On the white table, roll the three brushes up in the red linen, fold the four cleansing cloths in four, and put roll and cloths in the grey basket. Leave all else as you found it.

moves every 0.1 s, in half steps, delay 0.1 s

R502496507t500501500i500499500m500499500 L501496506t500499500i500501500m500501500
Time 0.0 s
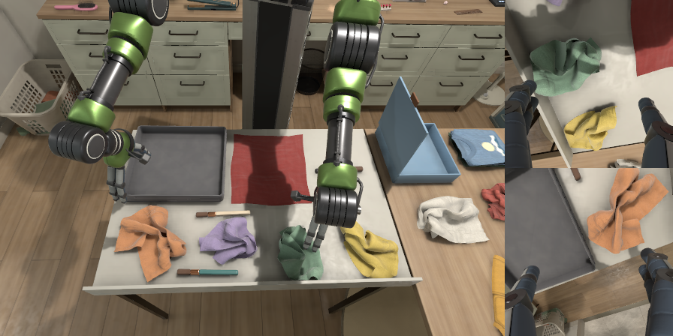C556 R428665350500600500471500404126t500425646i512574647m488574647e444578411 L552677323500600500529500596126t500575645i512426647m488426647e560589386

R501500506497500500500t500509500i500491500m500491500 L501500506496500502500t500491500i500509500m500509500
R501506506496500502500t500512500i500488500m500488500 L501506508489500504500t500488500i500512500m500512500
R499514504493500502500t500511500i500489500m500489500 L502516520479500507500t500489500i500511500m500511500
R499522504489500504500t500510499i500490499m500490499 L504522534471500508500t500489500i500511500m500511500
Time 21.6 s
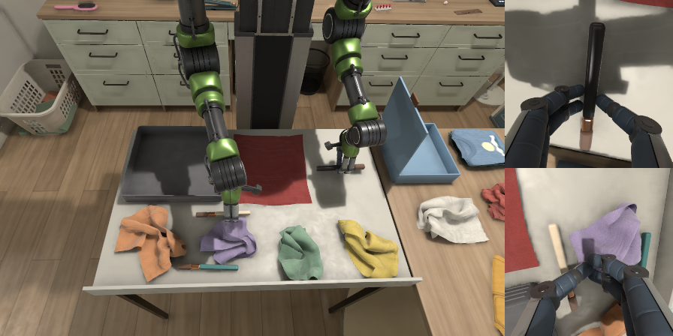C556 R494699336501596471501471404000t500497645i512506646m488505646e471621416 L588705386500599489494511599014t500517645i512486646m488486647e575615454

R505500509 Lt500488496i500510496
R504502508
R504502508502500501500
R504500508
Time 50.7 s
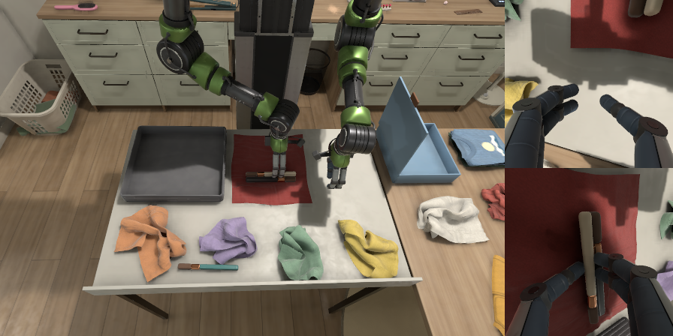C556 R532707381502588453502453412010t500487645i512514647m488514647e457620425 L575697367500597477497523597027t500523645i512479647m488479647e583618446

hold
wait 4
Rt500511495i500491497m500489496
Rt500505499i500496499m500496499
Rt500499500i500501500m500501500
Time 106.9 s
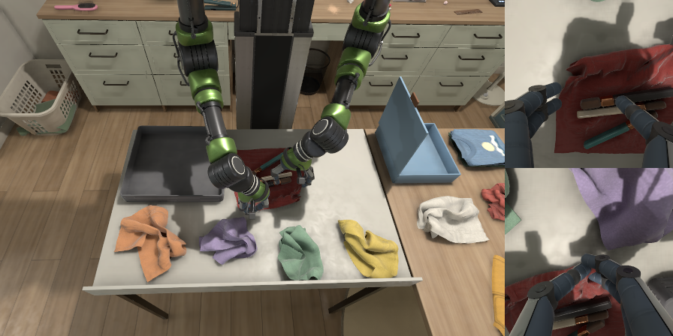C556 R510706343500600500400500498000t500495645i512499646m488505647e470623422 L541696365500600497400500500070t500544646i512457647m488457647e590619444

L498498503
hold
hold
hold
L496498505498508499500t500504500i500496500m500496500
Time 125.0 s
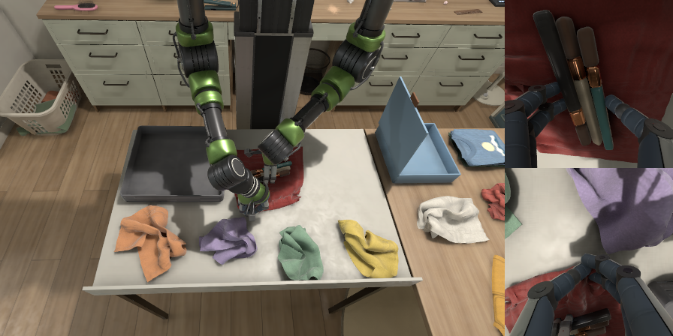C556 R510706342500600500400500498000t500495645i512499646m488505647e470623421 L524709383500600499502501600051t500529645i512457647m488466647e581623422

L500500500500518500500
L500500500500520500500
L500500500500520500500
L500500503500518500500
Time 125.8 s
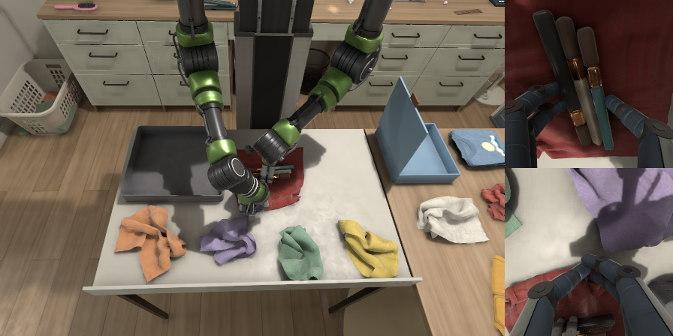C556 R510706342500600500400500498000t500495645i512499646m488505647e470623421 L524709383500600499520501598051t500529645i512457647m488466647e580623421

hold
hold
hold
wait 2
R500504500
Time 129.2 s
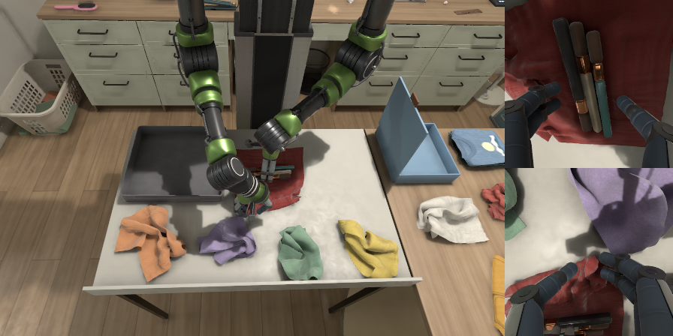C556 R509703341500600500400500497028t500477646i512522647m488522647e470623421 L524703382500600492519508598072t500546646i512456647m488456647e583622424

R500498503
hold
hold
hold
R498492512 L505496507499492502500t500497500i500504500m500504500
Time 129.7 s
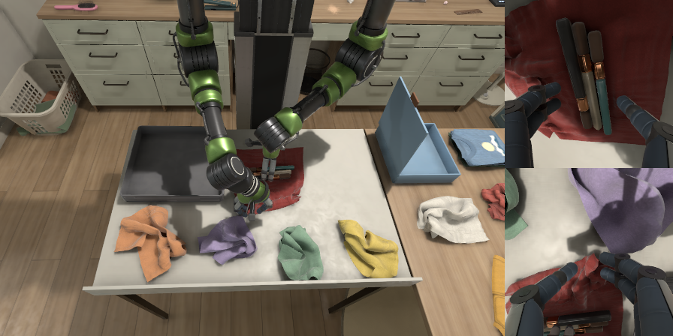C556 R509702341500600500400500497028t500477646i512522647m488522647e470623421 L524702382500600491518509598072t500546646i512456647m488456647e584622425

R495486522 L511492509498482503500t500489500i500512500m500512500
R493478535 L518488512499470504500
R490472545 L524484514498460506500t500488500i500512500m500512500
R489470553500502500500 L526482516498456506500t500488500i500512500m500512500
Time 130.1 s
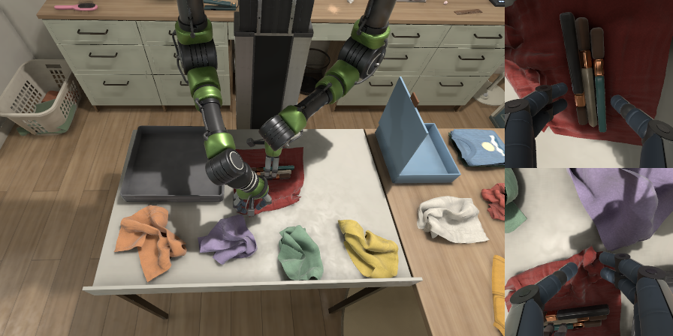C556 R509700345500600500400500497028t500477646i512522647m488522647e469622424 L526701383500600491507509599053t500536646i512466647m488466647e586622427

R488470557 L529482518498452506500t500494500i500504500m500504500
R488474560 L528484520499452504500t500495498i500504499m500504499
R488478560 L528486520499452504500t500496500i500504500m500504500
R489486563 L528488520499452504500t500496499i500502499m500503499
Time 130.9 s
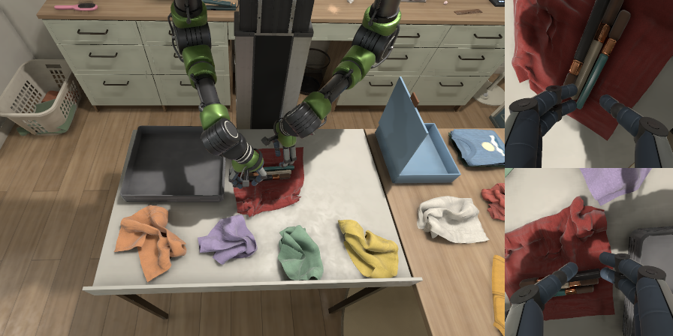C556 R505694364500600500400500498028t500477646i512522647m488522647e463619442 L535696389500599489455510589028t500523645i512477646m488477646e598619441

R492504565 L524498524499452504500t500498500i500501500m500501500
R493504563 L524500524501452506500t500501500
R493506563500498500500 L523500523502452504500
R493506563 L523502523502452504500t500501500
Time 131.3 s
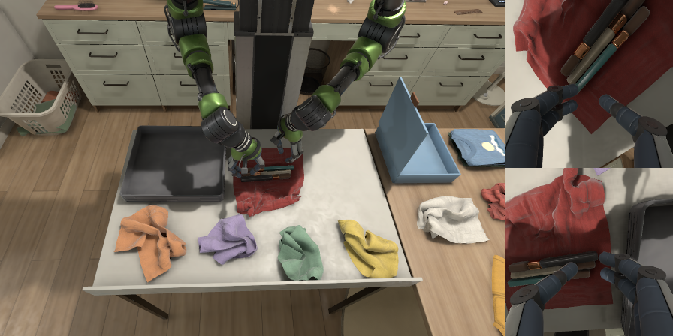C556 R504695375500600500400500497028t500477646i512522647m488522647e458615453 L540696393500599490430508571028t500523645i512478646m488478646e604615450

R493506563500496500500 L521502522502452504500
R493508563 L521504522505452504500
R496510563 L520506523505454504500
R496512563 L518506522505454504500
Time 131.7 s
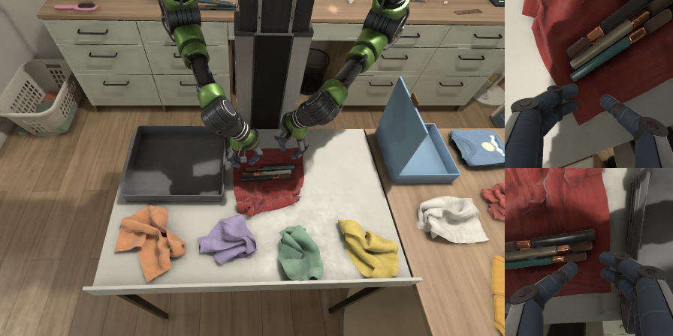C556 R503696386500600500400500495028t500477646i512522647m488522647e453612459 L543697397501600492414505550028t500523645i512478646m488478646e607612457

R494512562501498498500 L519508525505454504500
R494514562 L517510526505452504500
R496516560 L518512529505452504500
R497522559 L518514532505452504500
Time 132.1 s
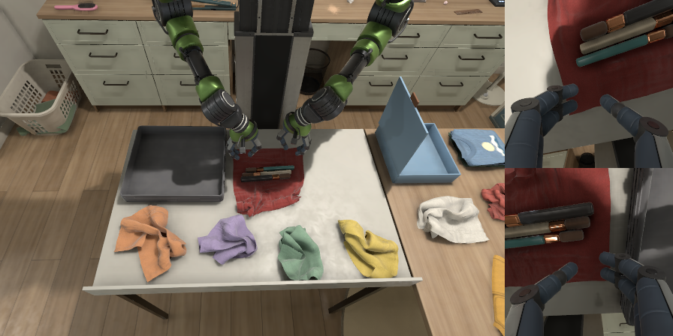C556 R502698394500600500400500494028t500477646i512522647m488522647e448609463 L545698400501600495404502529028t500523645i512478646m488478646e610609460

R496528556 L519518533505454504500
R497532546 L518528535505458504500
R496536537 L515540535504466501500
R497532526 L510542529504474501500
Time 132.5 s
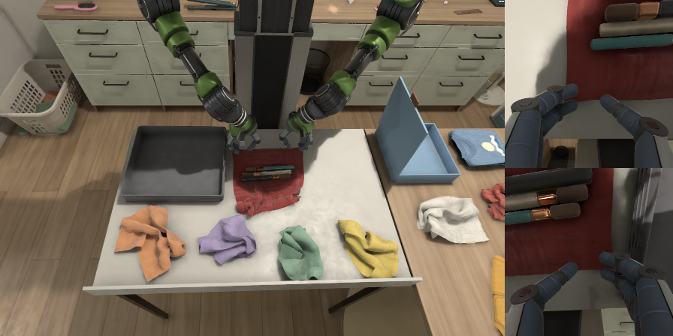C556 R501703404500600500400500494028t500477646i512522647m488522647e437606461 L549702407500600498400500501028t500523645i512478646m488478646e619605462

R498526519500500500500 L508536522503482500500
L503522512
hold
L500504503
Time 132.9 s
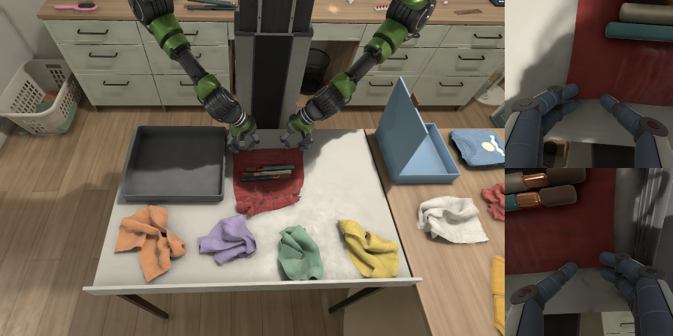C556 R501707406500600500400500494028t500477646i512522647m488522647e434605459 L550707410500600500400500494028t500523645i512478646m488478646e623605457

hold
hold
R500500500
R500502500 L500502500
R500508500 L500506497
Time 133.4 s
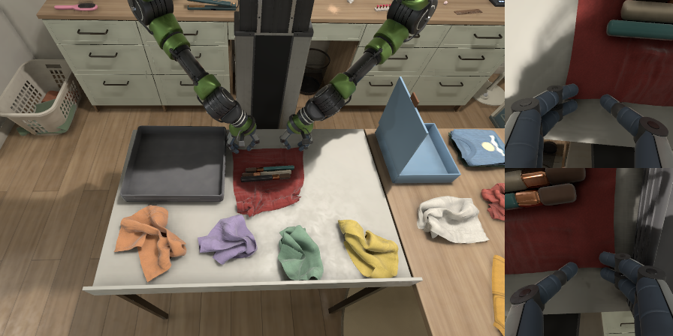C556 R501707406500600500400500494028t500477646i512522647m488522647e434605459 L550707410500600500400500494028t500523645i512478646m488478646e624605457

R501512498499500502500 L500512497
R501518498 L500516497501500498500
R501518498500500503500 L500518497
R500520500500500503500 L500518497500500497500
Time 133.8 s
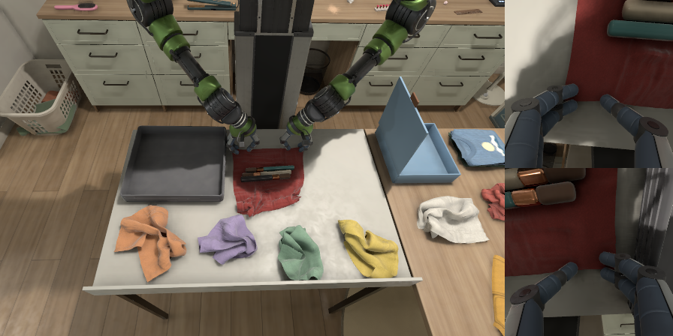C556 R501709406500600500400500494028t500477646i512522647m488522647e433606457 L550709410500600500400500494028t500523645i512478646m488478646e622606457

R500518500 L500516497500500497500
R499516502 L501514498
R497514500 L501512498t500501501m500499501
R497508500m500499500 L501508498
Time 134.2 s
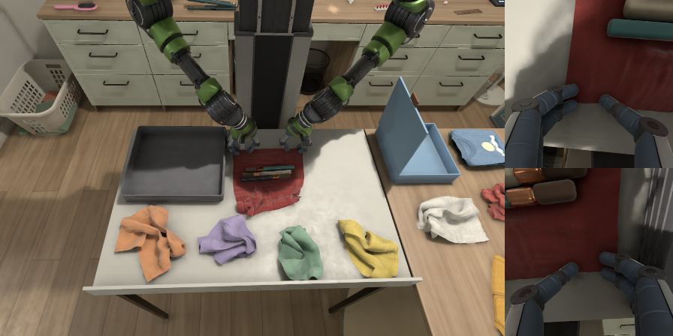C556 R502710406499600500400499494027t500478645i512522646m488523647e433607456 L549710409501600500400501494026t500522644i512478646m488478646e622606455

R497506500500500503500 L503506500t500498500i500502500m500502500
R497504500 L503504500t500496499i500503499m500504499
Rt500498501 Lt500497499
Lt500498500i500502500m500502500
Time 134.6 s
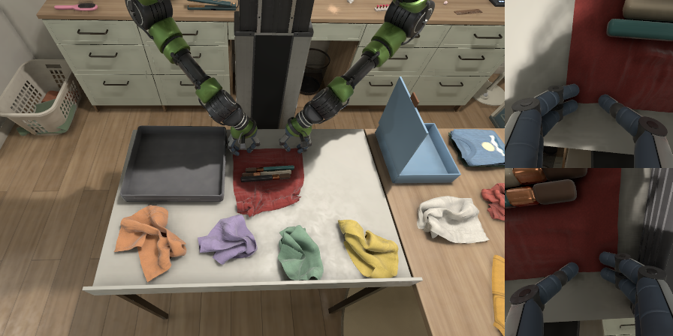C556 R502710406499600500400498494027t500478645i512522646m488522646e433607455 L549710409501600500400501494024t500521644i512480646m488479646e622606455

Lt500500501i500500501m500500501
L503502500t500501501i500499501m500499501
Rt500498501
hold
Rt500502501i500496500m500496500 Lt500500501i500501500
Rt500504500m500495500 L501504498t500495499i500504499m500504499
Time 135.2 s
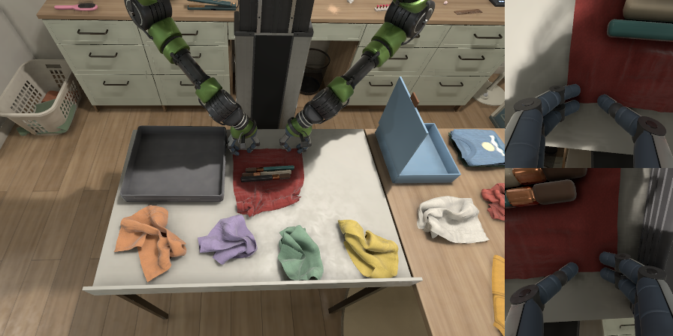C556 R502710406498600499400498494027t500477645i512522646m488522647e433607455 L549710409501600500400501494022t500520644i512481646m488481646e622606455

R500504500i500495500m500495500 L500506500t500490497i500508498m500508498
R502504501t500501500i500495500m500495500 L497506500t500487495i500510497m500510497
R503506500i500495500m500495500 L497504500t500488495i500509497m500508497
R504506501t500499500i500495500m500495500 L494502498t500492497i500507498m500506498
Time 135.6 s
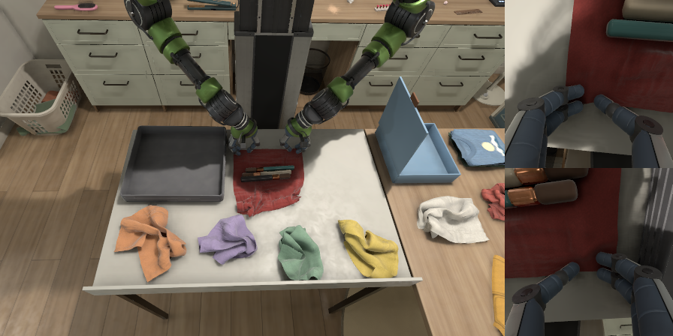C556 R502710406498600500400498494019t500480645i512516646m488516647e432607454 L549711409502600500400501494004t500510641i512489644m488489644e622607454

R504504501i500495500m500495500 L493502499t500495499m500505499
R504504501i500495500m500495500 L493502499i500503500
R498500499500500500500i500495500m500495500 L500500500t500507506i500497504m500497504
R498500499i500495500m500495500 Lt500506506i500497504m500497504
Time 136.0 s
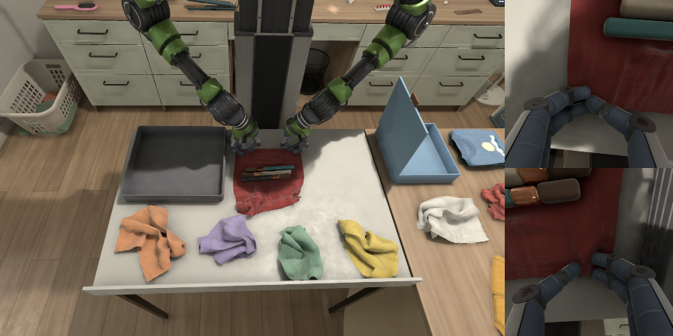C556 R503710406498600500400498494012t500481645i512511647m488510646e431607453 L548711409502600500400502494000t500505640i512494643m488494643e623607453

Ri500495500m500495500 Li500498503m500498503
Ri500495500m500495500 L504502501t500500503i500501502m500501502
Ri500495500m500495500 Lt500499501i500503501m500502501
Ri500495500m500495500 Lt500498501i500503501m500503501
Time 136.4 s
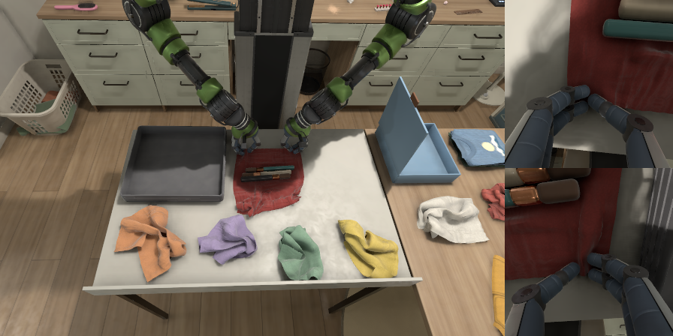C556 R502710406498600500400498494008t500479645i512505647m488505647e432607453 L548710409501600500400501494000t500507645i512493646m488493646e622607454

Rt500502500i500498499m500498499 Lt500497500i500504500m500504500
Rt500508498i500494497m500495497 Li500505500m500504500
Rt500514495i500491495m500491495 Lt500496500m500504500
Rt500514495i500491496m500491496 Lm500504500
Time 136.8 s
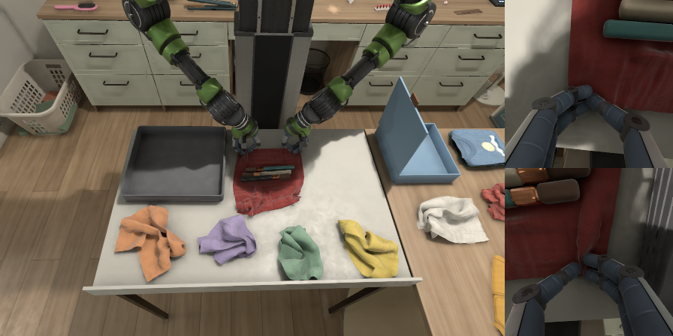C556 R502710406498600500400498494000t500484644i512500645m488500645e432607453 L548710409501600500400501494000t500506645i512496647m488496647e623607454

Ri500493497m500493497 Lt500498499i500503499m500502499
Lt500492496i500508497m500507497
Ri500493497m500493497 Lt500486493i500512494m500511495
L502504501t500490495i500508496m500507496
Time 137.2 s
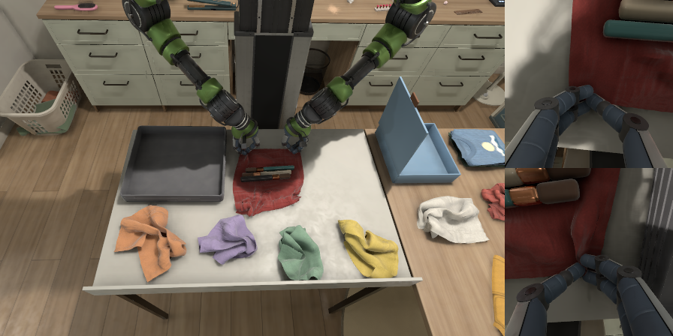C556 R502710406498600500400498494000t500486643i512498644m488498644e432607453 L548710409502600500400501494000t500505645i512497647m488497647e623607454

L500500500t500505499i500493499m500493499
Rt500510496i500493496 L498498499t500520501i500477501m500482501
L494496495501502498500t500525501i500473501m500477501
L491494493503502500500t500524501m500480501
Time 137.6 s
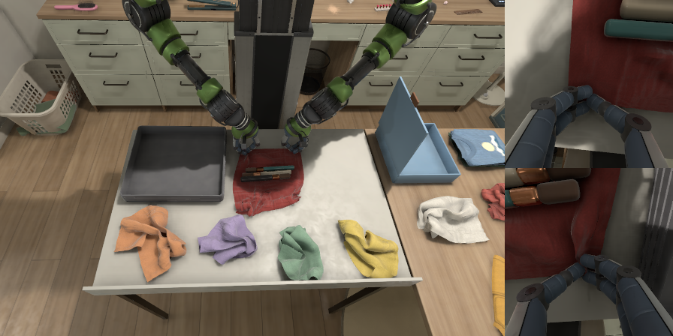C556 R503710406498600500400498494000t500486643i512498645m488498644e432607453 L548710409502600500400502494000t500509644i512492646m488492646e623607454

L488498493504504498500t500519500i500487500m500485500
L489498494t500508500i500494499
Lt500501500
hold
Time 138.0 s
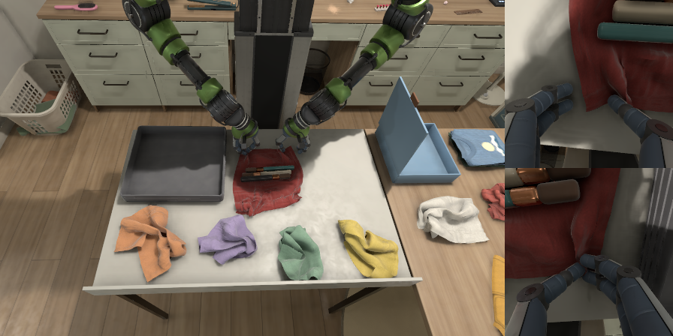C556 R502710406498600500400498494000t500486643i512498644m488498644e432607453 L547709408503600501400503495047t500534645i512470647m488471647e621608454

R500500500
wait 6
R500502500 L500502500
R500504500 L498506499
R500506500 L497510500
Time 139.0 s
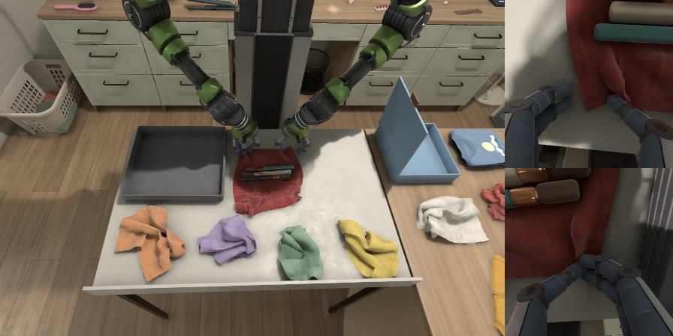C556 R502710406498600500400498494000t500486643i512498644m488498644e432607453 L547709408503600502400503496046t500533646i512469646m488469647e620608453

R500506500 L497514500502500501500
R500508500m500493496 L497514500
L500512500
L503508500
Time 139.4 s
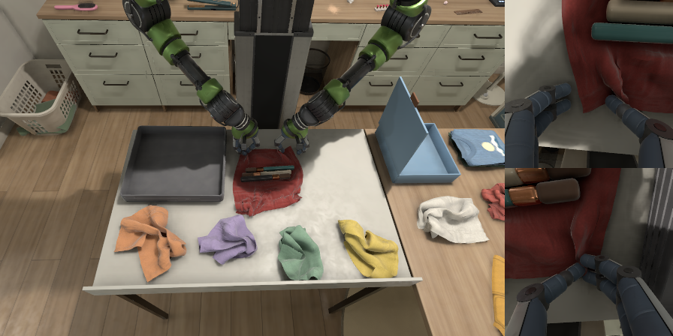C556 R503710406498600500400498494000t500487643i512498644m488498644e432607453 L546710408501600502400501496043t500530645i512469646m488469647e619608453

R498506499 L503506500t500504501
Lt500504502
Lt500505502
Li500501501
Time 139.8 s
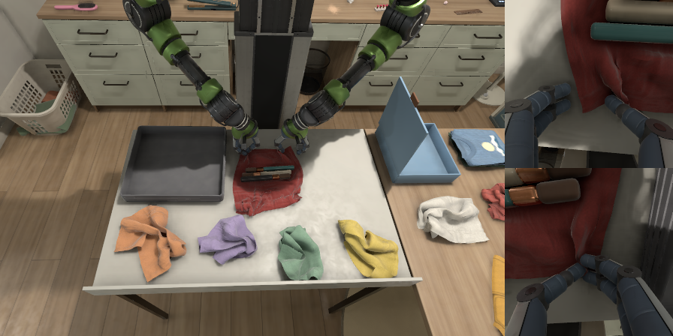C556 R503710406499600500400499494000t500487643i512498644m488498644e432607453 L546710408501600502400501496043t500529645i512469646m488469647e619608453

Lt500506502
hold
Lt500507501
Lt500498501i500505500m500504500
R498504499 L500506500t500496500i500506499m500505500
Lt500495500m500505500
L497506500t500495500i500506500m500505500
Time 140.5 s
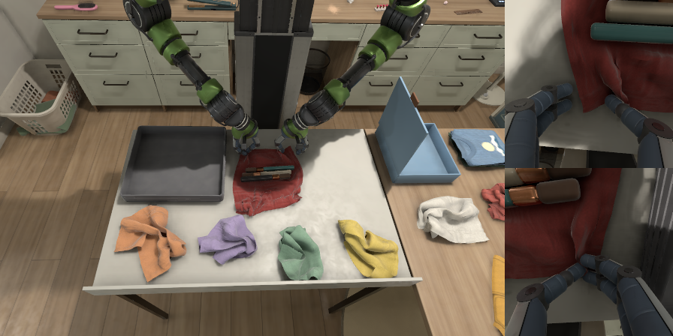C556 R503710406499600500400499494000t500487643i512498644m488498644e432607454 L545710408501600502400501496040t500529646i512472647m488472647e619608453

L497506500t500495500m500505500
R500506500 L497506500t500495500i500504500m500505500
L497506500t500495500i500505500m500505500
L494506501t500495500i500505500m500505500
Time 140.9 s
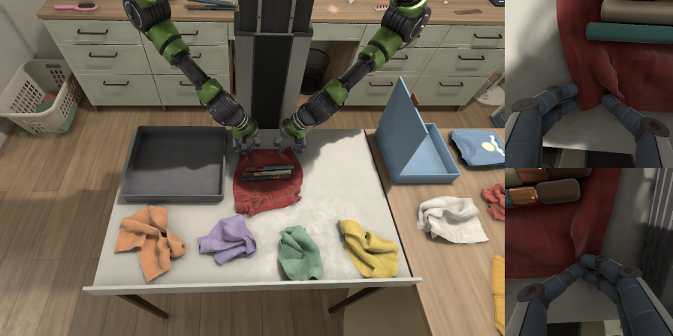C556 R503710406499600500400499494000t500487643i512498644m488498644e432607453 L544710408501600502400501496029t500524645i512478647m488478647e620609452

L494506501t500495500i500505500m500505500
L494508501t500495500i500505500m500505500
L496506499t500496500i500505500m500505500
L496506499t500496500i500505500m500505500
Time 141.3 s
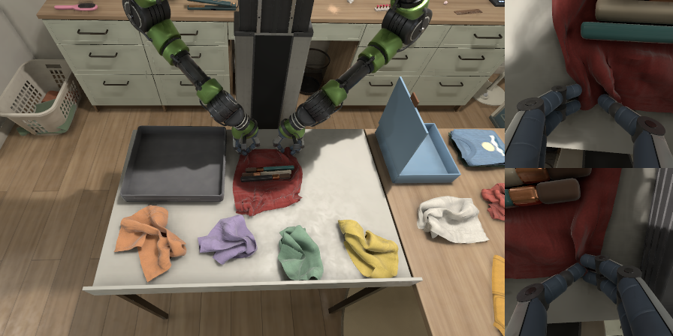C556 R503710406499600500400499494000t500487643i512498644m488498644e432607453 L543710408501600502400501495020t500520645i512483647m488483647e620609450

L497506500t500496500i500505500m500505500
L497506500t500496500i500505500m500505500
R497504500 Lt500496501i500505500m500505500
Lt500496501i500505500m500505500
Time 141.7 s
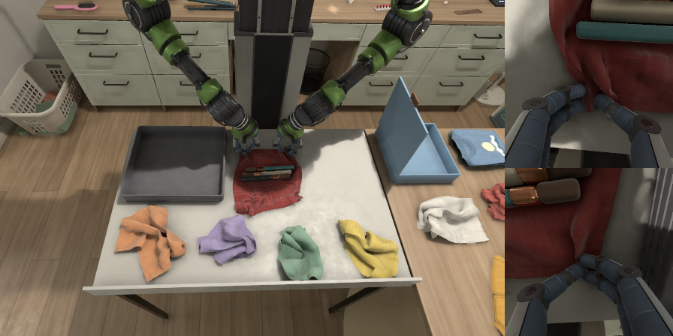C556 R503710406499600499400499494000t500487643i512498644m488498644e432607453 L542710408502600502400502495011t500516645i512488647m488488647e620610449

L502508501t500496500i500505500m500505500
R500506500 Lt500495500i500506500m500505500
L504506501t500494500i500506500m500506500
Li500506500m500506500
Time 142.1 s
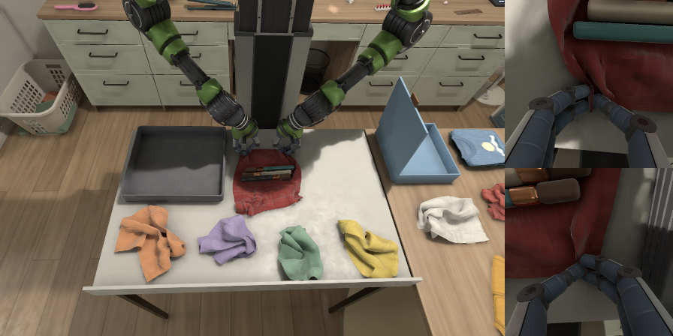C556 R503710406499600499400499494000t500487643i512498644m488498644e432607453 L541710407501600502400501496000t500511646i512494647m488495647e620610448

Lt500495500i500505500
L504508501t500493499
Lt500494498i500505498m500505498
Lt500488494i500510495m500510495
Lt500483492i500515493m500514493
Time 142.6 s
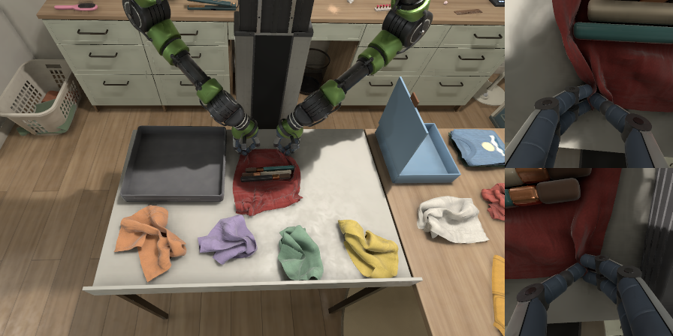C556 R503710406499600499400499494000t500487643i512498644m488498644e432607453 L541709407501600502400502495000t500510647i512496648m488497648e620610448

Lt500482491i500515493m500515493
hold
Lm500514493
R498500499 L504502501500500500500
R498492499503500500500 L504496501502500501500
R499482494506500499500 L503488500
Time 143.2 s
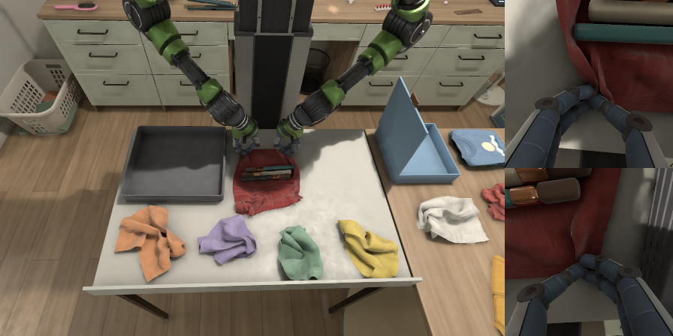C556 R503710406499600500400499494000t500487643i512498644m488498644e432607453 L542710407502600502400502495000t500509646i512497647m488498648e620610448

R500472490510500497500 L501478496503500502500
R501466486510500497500 L499470492506500502500
R501466483511500499500 L500468484509500502500
R500468477513500500500 L501468480512500502500
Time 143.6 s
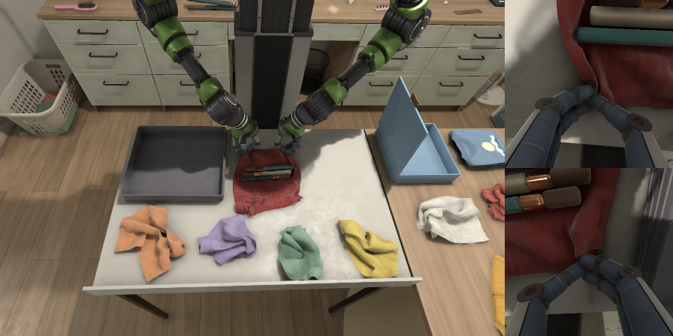C556 R503706405500600504400500494000t500487643i512498644m488498644e437607458 L542706407500600504400501495000t500509646i512497647m488498648e619609451

R500472472514500501500 L500470474514500501500
R501474467514500501500 L499476469516500500500
R499478466514500501500 L499480466516500500500
R501482463514500501500 L500482464516500500500
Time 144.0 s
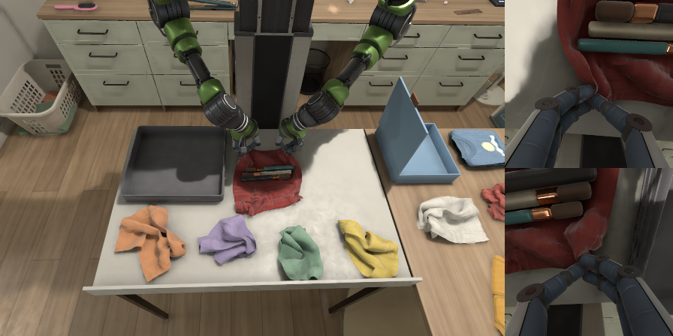C556 R503701400499599513400500494000t500487643i512498644m488498644e448610460 L542701402500599513400500495000t500509646i512497647m488498648e609611457

R500484462517500501500 L501484463516500500500
R501488460517500501500 L501488463516500500500
R501490460517500501500 L503490461516500500500
R501494460514500501500 L501494460516500500500
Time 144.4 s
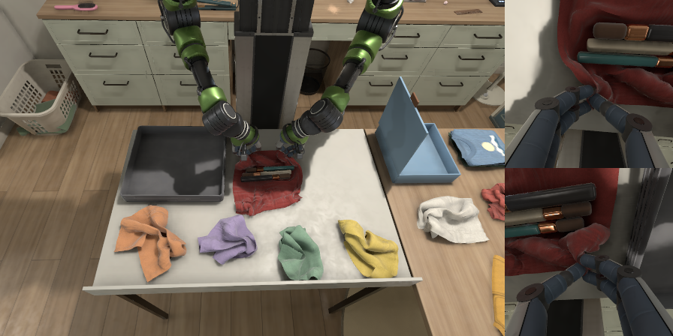C556 R503699394499598522400501494000t500487643i512498644m488498644e456614456 L542699396500598521400501496000t500509646i512497647m488498648e600614456

R501498460514500501500 L503498461516500500500
R501502460514500501500 L501502460516500500500
R501506460517500501500 L501506460516500500500
R501510460516500500500 L500510462516500500500
